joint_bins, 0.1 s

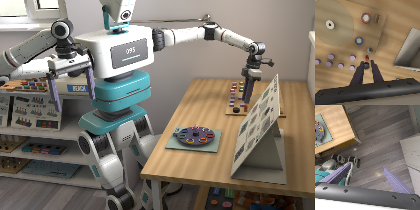R joints 171 83 -132 128 -59 115 -132, 262 -359 304, 0 0 -100, 0 -100 0, 128. L joints 93 72 -103 81 -79 85 -119, 432 470 76, -10 -14 -98, 80 -60 0, 25. Torso joints 335. Base. Camera 1286 -889 748, -68 61 -40, 69 72 -7

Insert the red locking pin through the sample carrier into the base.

128 128 128 128 128 128 128 255 125 127 128 127 128 125 127 50 128 128 128 128
